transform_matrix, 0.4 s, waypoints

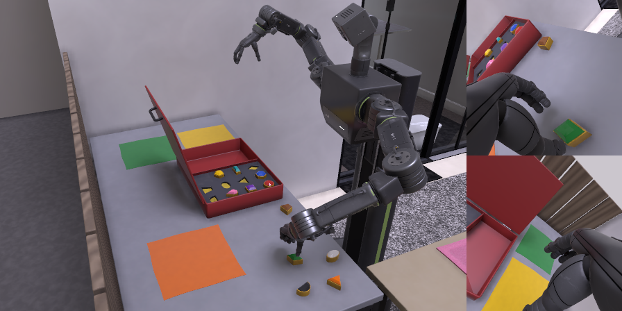R 353 -379 438, 0 0 -100, 100 0 0, 81, tips 13 -10 103, 18 89 104, 3 89 105, -11 90 102, -24 88 86. L 435 369 64, 0 -1 -100, 5 100 -1, 44, tips 12 -11 105, 20 -68 105, 6 -68 105, -8 -34 55, -18 -33 50. Base. Camera 861 1223 951, -22 -83 -51, -96 27 -2
right matrix: 0.000 1.000 -0.002 0.353 1.000 0.000 0.000 -0.379 0.000 -0.002 -1.000 0.438; gripper: 0.081; thumb: 0.013 -0.010 0.103; index: 0.018 0.089 0.104; middle: 0.003 0.089 0.105; ring: -0.011 0.090 0.102; little: -0.024 0.088 0.086
left matrix: -0.999 0.052 -0.002 0.435 0.052 0.999 -0.010 0.369 0.001 -0.010 -1.000 0.064; gripper: 0.044; thumb: 0.012 -0.011 0.105; index: 0.020 -0.068 0.105; middle: 0.006 -0.068 0.105; ring: -0.008 -0.034 0.055; little: -0.018 -0.033 0.050
base: 0.000 0.000 0.000

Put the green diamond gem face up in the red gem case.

right matrix: 0.000 1.000 -0.001 0.353 1.000 0.000 0.000 -0.380 0.000 -0.001 -1.000 0.438
left matrix: -0.998 0.061 0.004 0.435 0.061 0.998 -0.003 0.369 -0.004 -0.003 -1.000 0.019; thumb: 0.012 -0.012 0.105; index: 0.020 -0.067 0.105; ring: -0.008 -0.034 0.054
